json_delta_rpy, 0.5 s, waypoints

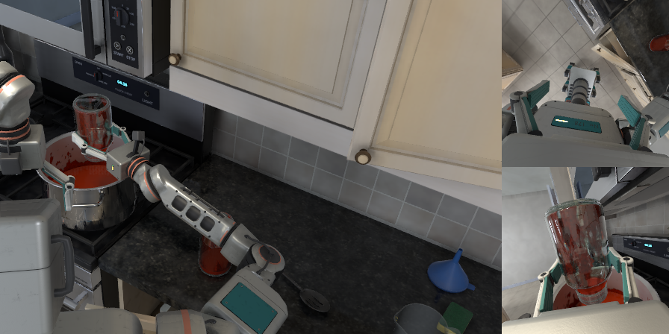R 780 -89 1252, 79 61 9, 62 -79 0, 95. L 343 11 1368, 0 0 -100, 0 -100 0, 144. Camera -500 -203 2115, 77 -20 -60, -18 -98 10

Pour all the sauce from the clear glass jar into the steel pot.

{"right": {"position": {"x": -0.4, "y": 0.1, "z": 1.1}, "rotation": {"roll": 0.1, "pitch": -0.2, "yaw": 0.1}, "grip": 0.52}, "left": {"position": {"x": -0.5, "y": 0.0, "z": 0.1}}}
